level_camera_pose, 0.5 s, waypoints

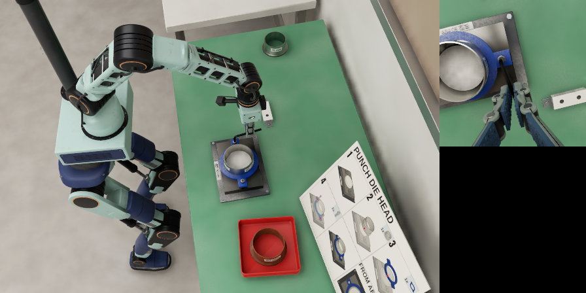R -13 1356 904, -1 100 5, -18 -5 98, 6. Base. Camera 1446, -7 85 53, 100 8 0
R497839476499600505482495598006 B500500500

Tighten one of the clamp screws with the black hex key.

R496839469501600502505498600001
